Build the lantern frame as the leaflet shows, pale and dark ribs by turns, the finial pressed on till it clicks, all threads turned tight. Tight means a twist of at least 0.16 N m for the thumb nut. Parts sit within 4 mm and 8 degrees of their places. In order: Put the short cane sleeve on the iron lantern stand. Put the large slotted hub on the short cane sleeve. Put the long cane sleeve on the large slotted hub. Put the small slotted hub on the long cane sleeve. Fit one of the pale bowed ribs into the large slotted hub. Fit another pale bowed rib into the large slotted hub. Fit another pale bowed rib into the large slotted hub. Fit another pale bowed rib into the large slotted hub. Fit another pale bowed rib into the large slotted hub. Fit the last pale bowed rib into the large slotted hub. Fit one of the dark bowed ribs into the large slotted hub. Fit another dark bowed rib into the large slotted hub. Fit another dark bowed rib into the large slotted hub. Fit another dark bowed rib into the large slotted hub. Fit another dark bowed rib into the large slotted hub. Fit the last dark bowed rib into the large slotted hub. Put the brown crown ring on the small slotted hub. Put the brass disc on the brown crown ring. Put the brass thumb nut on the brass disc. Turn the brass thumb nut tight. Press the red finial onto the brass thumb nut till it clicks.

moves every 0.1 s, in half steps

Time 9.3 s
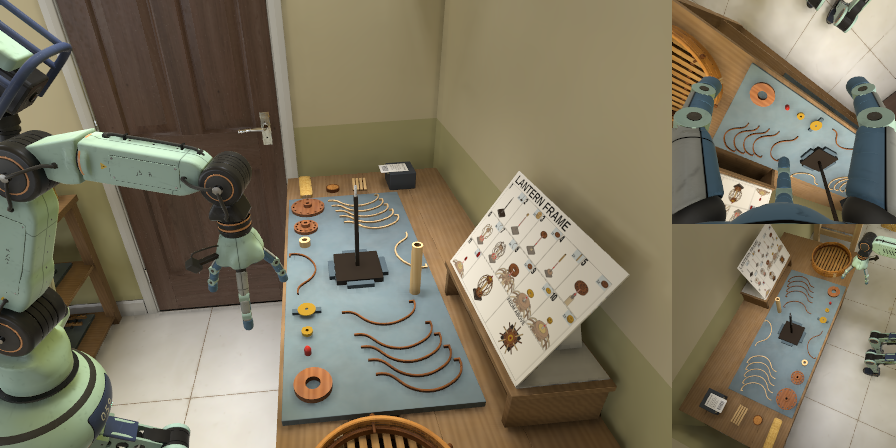C532 R457643416500600500484500599142t500418647i571541647m429541647e371573423

hold
R500496500
R500484500e500486500
R500470500e500470500
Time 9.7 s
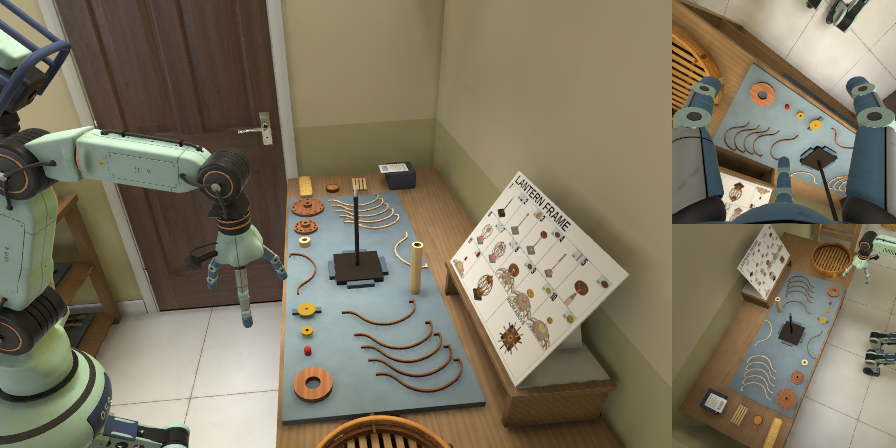C532 R457641415500600500484500599142t500418647i571541647m429541647e371572423

R502458500e500460500
R502450500e500458500
R500446500e498458500
R500454500e500458500
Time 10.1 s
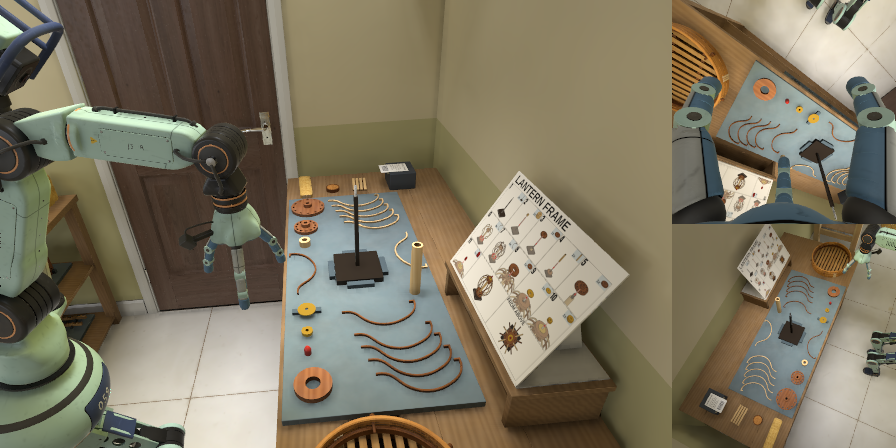C532 R457629415500600500484500599142t500418647i571541647m429541647e370563423

R500460500500500500500e500458500
R502460500e500456500
R502456500e500454500
R500456502e500452500
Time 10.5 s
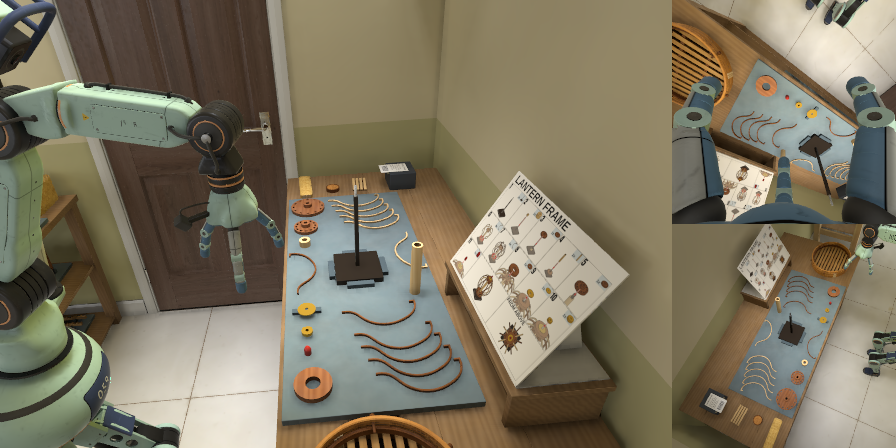C532 R458620415500600500484500599142t500418647i571541647m429541647e371554423

R500458502e500450500
R500458500e500450500
R500458500e500448500
R500472500e502450500
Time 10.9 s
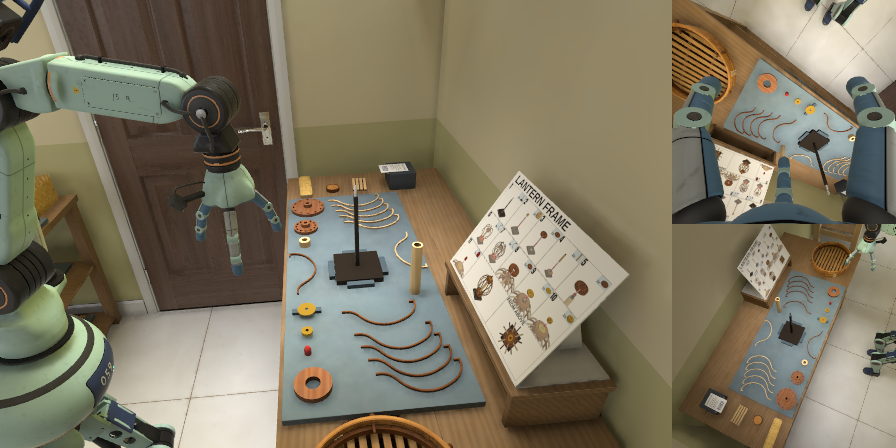C532 R458611416500600500484500599142t500418647i571541647m429541647e371543423

R500484500e502456500
R500498500
hold
hold
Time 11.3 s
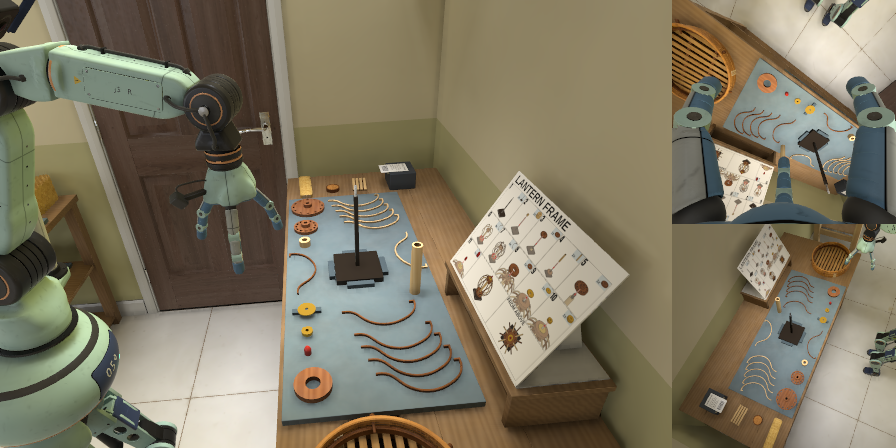C532 R458611416500600500484500599142t500418647i571541647m429541647e371537423

hold
R500496500
B501501500
B507504498
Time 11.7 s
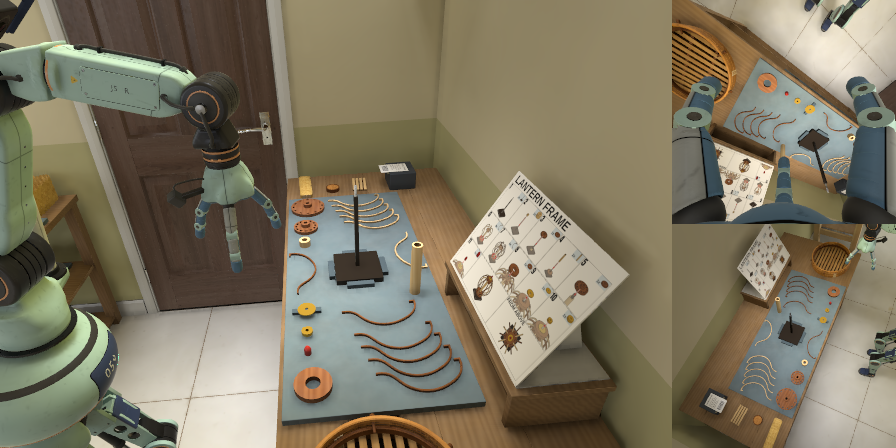C532 R458610416500600500484500599142t500418647i571541647m429541647e371537423

B518509495
B529515493
B539520491
B546525488
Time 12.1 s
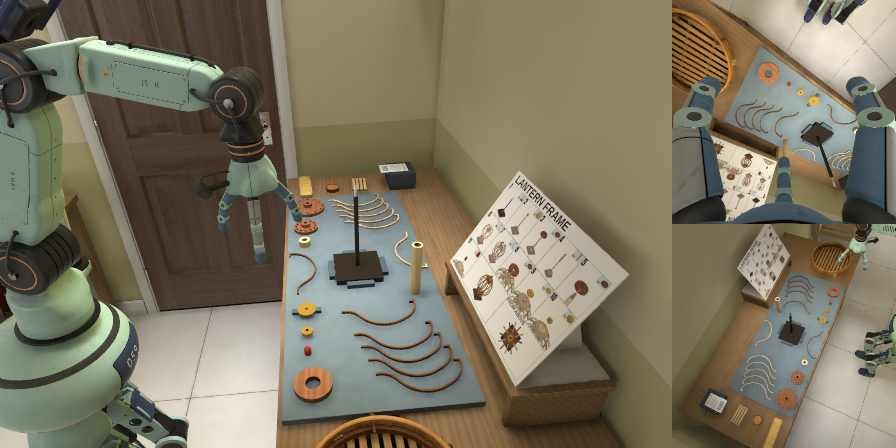C532 R469610422500600500486500599142t500418647i571541647m429541647e381537430

B552528486
B556529486
B557529486
B556529485
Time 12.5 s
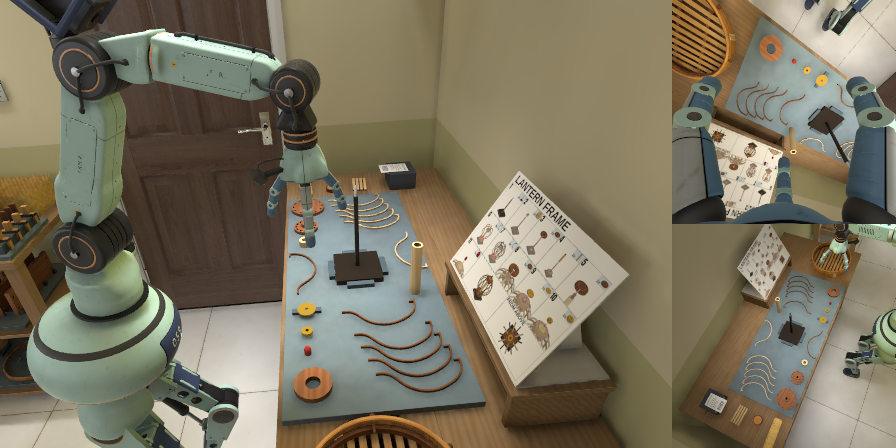C532 R492610433500600500490500600142t500418647i571541647m429541647e402537444

R500500498 B553528486
B549526488
B542522490
B532517491
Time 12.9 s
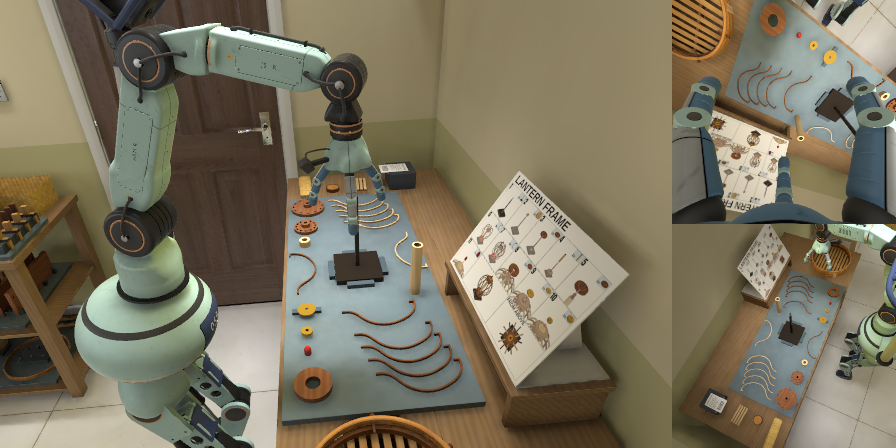C532 R511610442500600500494500600142t500418647i571541647m429541647e423537457

B521511494
B511506497
hold
hold
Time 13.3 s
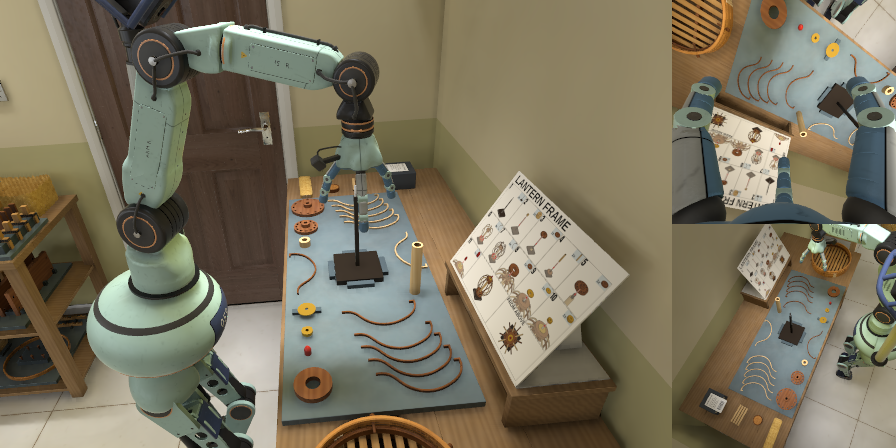C532 R514610443500600500495500600142t500418647i571541647m429541647e428537460

hold
hold
hold
R496510515500498502500t500507500i494497500m506497500
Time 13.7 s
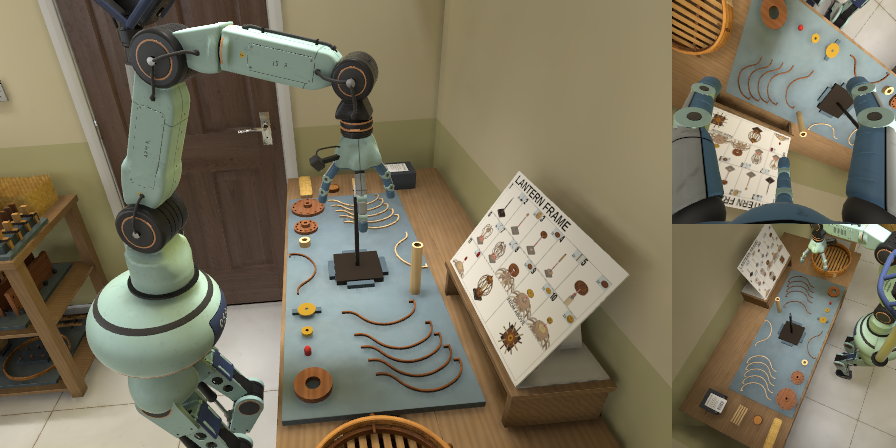C532 R513610443500600500495500600142t500418647i571541647m429541647e428537460

R489522531502494502500t500512500i490494500m510494500
R485536552504490502500t500511500i490494500m510494500
R483548568504486504500t500509499i491495499m509495499
R478556577504484504500t500506500i491495500m509495500
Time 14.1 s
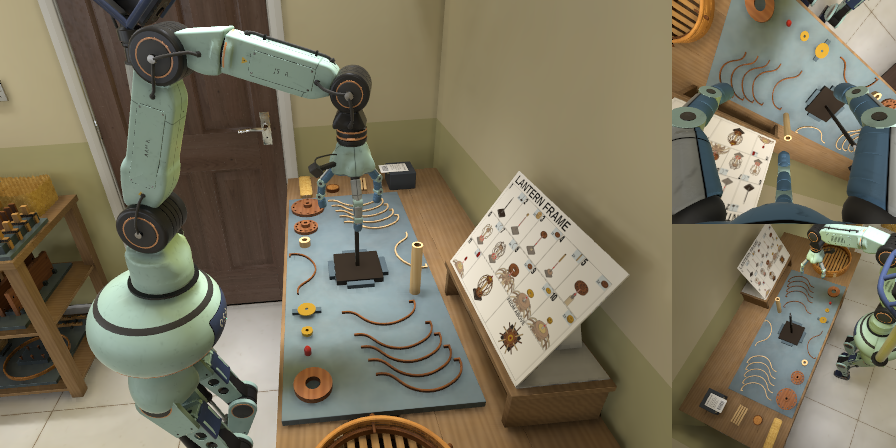C532 R510619456497600502486497599119t500432647i558533647m442533647e427537462

R474558581506484503500t500505500i490495500m510495500
R470556582507484505500t500506500i490494500m510494500
R468558582505484506500t500507500i490494500m510494500
R470558580504482504500t500508500i490494500m510494500
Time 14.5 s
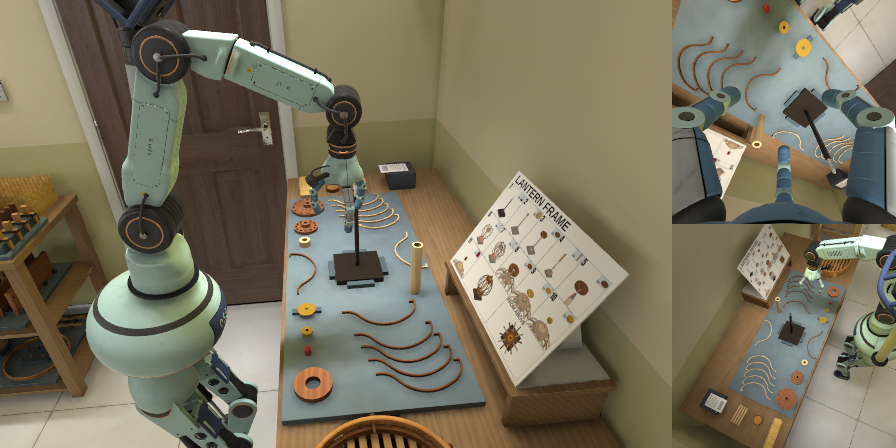C532 R504630471494600505476494597099t500438647i548528647m452528647e426537465

R470558582506482503500t500508500i490494500m510494500
R472558581507482505500t500508500i490494500m510494500
R472558581504482504500t500508500i496497500m504498500
R474558581504482504500t500508500i496497500m504497500
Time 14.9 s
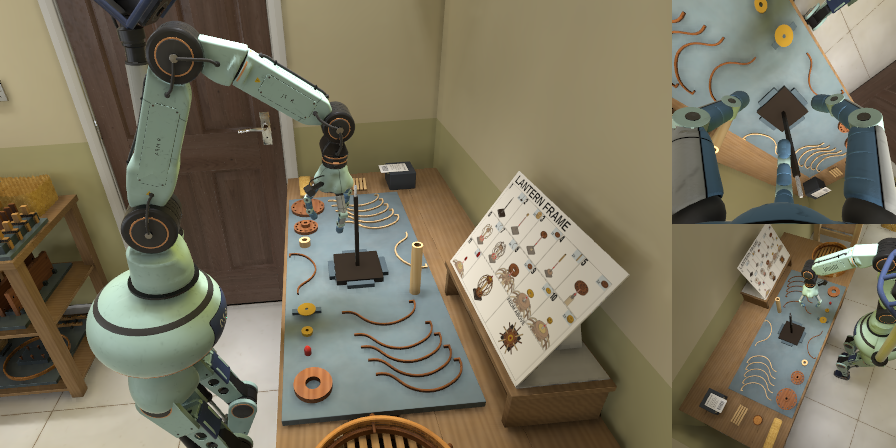C532 R497645491490599507461490592075t500449647i537521647m463522647e429538469

R472556581504482504500t500511500i497499500m503498500
R473558583504482504500t500503500i493497499m506496499
R473558583504482502500t500514497i479488494m521488494
R474558581504482502500t500504499i496497499m505498499
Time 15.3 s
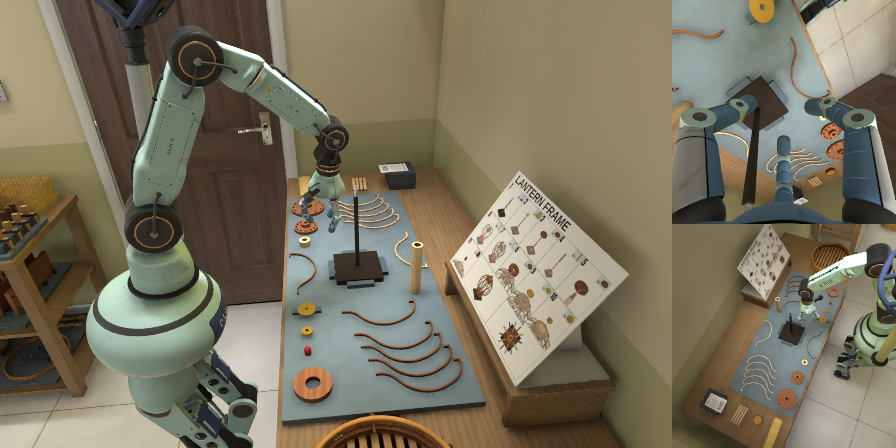C532 R491657509487599507449487585050t500461646i525515644m474515645e435541476

R474558581504484502500t500503500i505502501m496503501
R473558583504484500500
R473558583504484500500
R473558583504484500500
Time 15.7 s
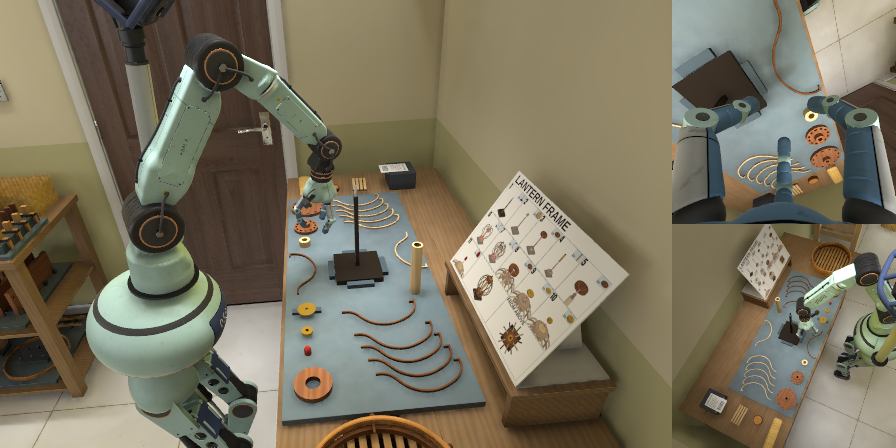C532 R484670527485599507439485578062t500460646i534519647m466520647e441546486

R473558583506484497500i501501500
R472558581506484497500
R474558581506486497500
R476556581506488495500
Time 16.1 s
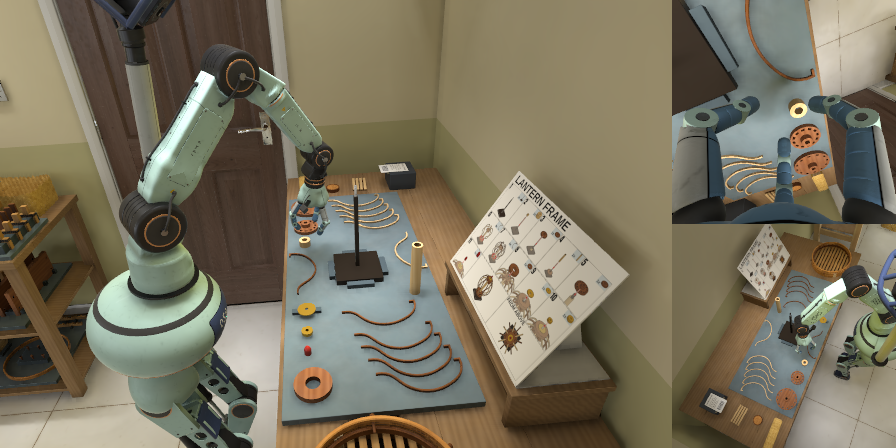C532 R478683545486599508430484570063t500460646i535520647m466520647e446554499

R478550573506488495500
R482538556506492495500
R488524535506496497500
R494512519
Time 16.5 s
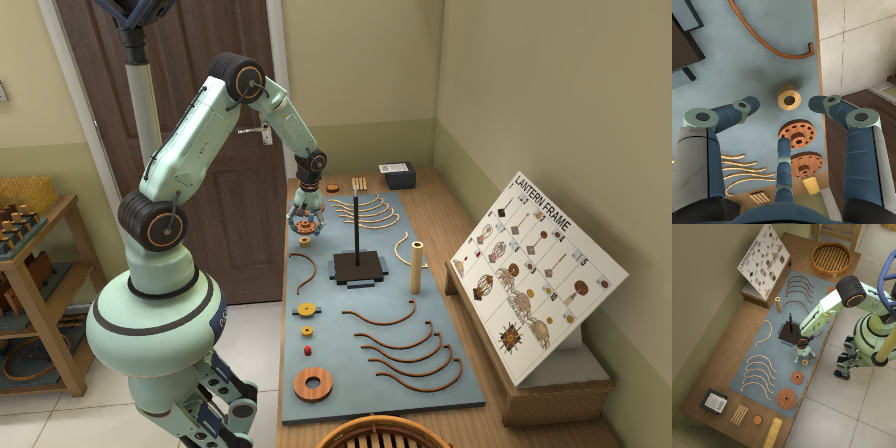C532 R474691556488599510426484566063t500460646i535520647m466520647e447560508

R497506508502498500500
hold
hold
hold
hold
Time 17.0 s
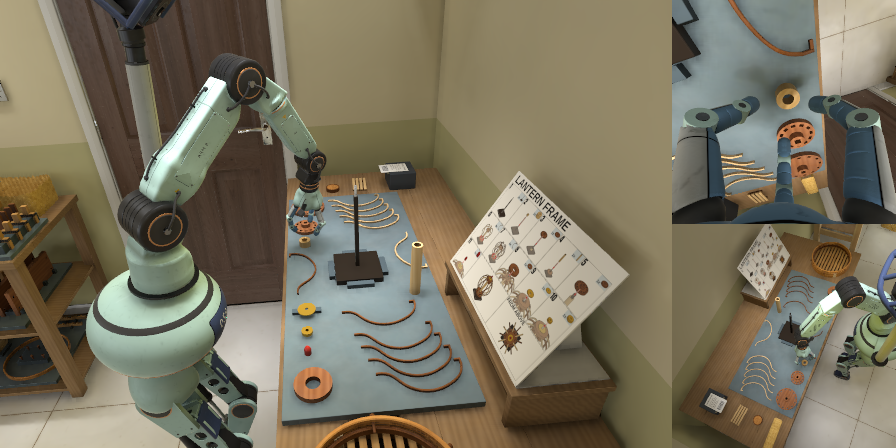C532 R474691557488599511426484565063t500460646i535520647m466520647e447560509

R498518500
R496536498
R494544499
R494546501
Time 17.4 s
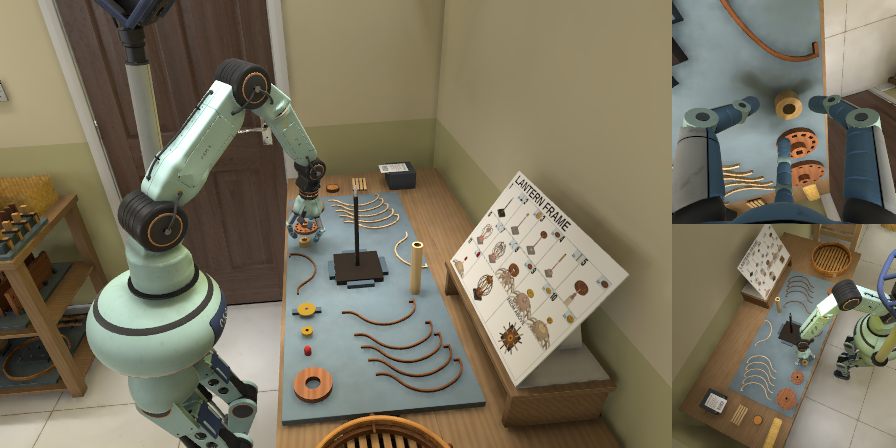C532 R473698556488599511426484565063t500460646i535520647m466520647e449564511

R496542500500500498500
R498534500
R500520500
hold
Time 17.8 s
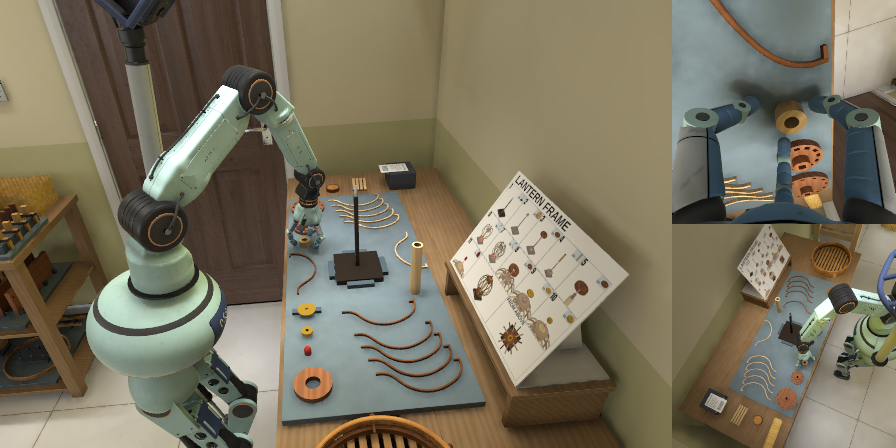C532 R473705557489599511426484565063t500460646i535520647m466520647e451568514

hold
Rt500505500i495497500m505497500
Rt500512500i490494500m510494500
Ri489494500m510494500
Rt500512500i489494500m510494500
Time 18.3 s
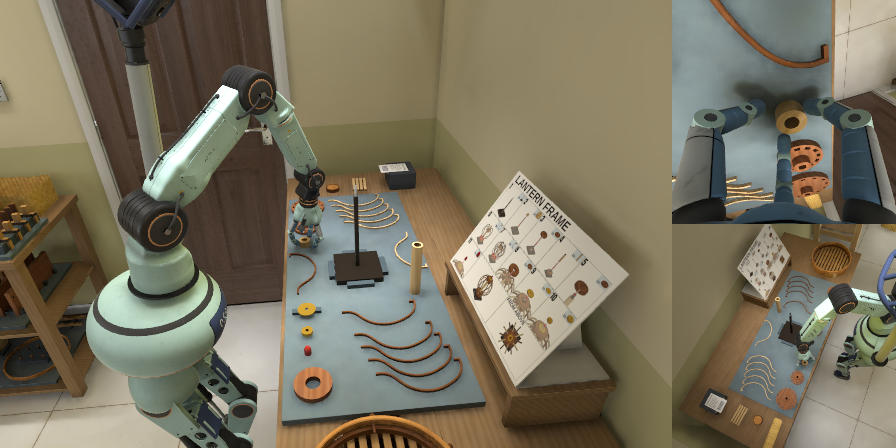C532 R473704556489599511426484565050t500468646i529517647m472517647e451568514

Rt500502500i496498499m504498499
Rt500504498i493496497m508496497
Rt500506497i488494495m512494495
Rt500508496i487493494m514493494
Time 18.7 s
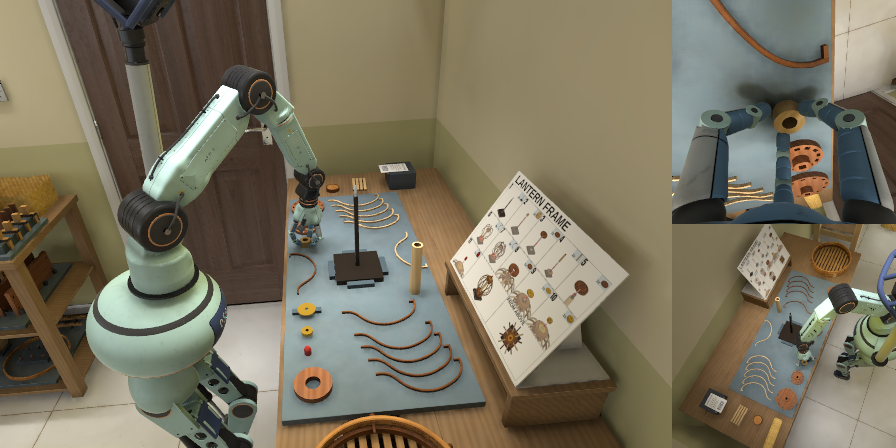C532 R473704556489599511426484565036t500476645i524512646m476512646e451568514

Rt500506498i487495495
Rt500502499m513496495
hold
hold
